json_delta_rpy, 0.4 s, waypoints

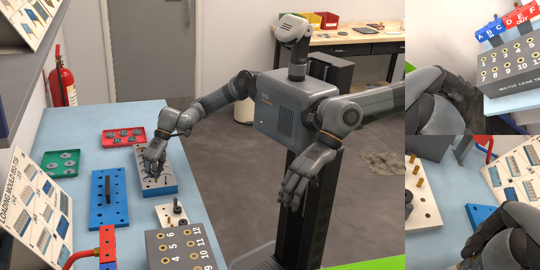R 539 -188 99, 4 1 -100, 90 43 4, 0, tips 17 37 123, 24 52 124, 6 54 124, -13 42 57. L 424 404 330, -1 0 -100, -100 -7 1, 96, tips 17 13 122, 29 -106 123, 6 -107 125, -18 -107 121. Base. Camera 1100 965 928, -49 -74 -46, -83 55 1

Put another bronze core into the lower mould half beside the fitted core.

{"right": {"position": {"x": -26.1, "y": -97.8, "z": -0.3}, "rotation": {"roll": 0.4, "pitch": -1.0, "yaw": -0.5}, "thumb": {"thumb_x": -0.1, "thumb_y": 4.8, "thumb_z": -1.2}, "index": {"index_x": 0.0, "index_y": -2.8, "index_z": -1.3}, "middle": {"middle_x": 0.0, "middle_y": -3.9, "middle_z": -2.1}, "ring": {"ring_x": 0.1, "ring_y": 0.1, "ring_z": -0.4}}, "left": {"position": {"x": -0.2, "y": 0.0, "z": 0.3}, "rotation": {"roll": 0.1, "pitch": 0.0, "yaw": 0.0}}, "base": {"forward": -0.1, "left": 0.0, "turn_left": 0.0}}
